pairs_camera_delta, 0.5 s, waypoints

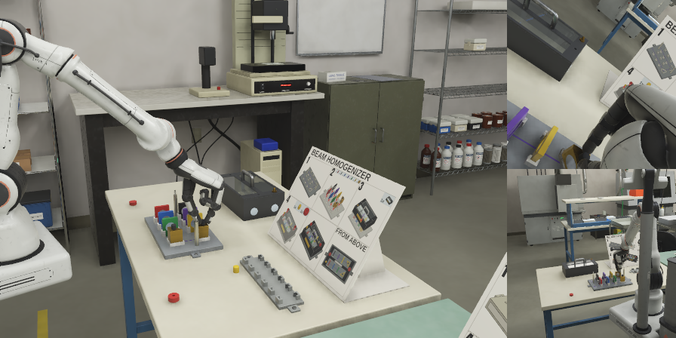R -145 142 1430, -3 96 26, 94 -7 35, 0, tips 20 50 176, 24 80 178, 9 64 89, -14 61 79, -31 60 72. Camera 625, 0 -96 -29

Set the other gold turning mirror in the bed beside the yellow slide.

position x=+0 y=+0 z=+0 grip=+4 thumb thumb_x=+0 thumb_y=-3 thumb_z=+0 index index_x=+0 index_y=+3 index_z=+0 middle middle_x=+0 middle_y=+0 middle_z=+0 ring ring_x=+0 ring_y=+0 ring_z=+0 little little_x=+1 little_y=-1 little_z=+1
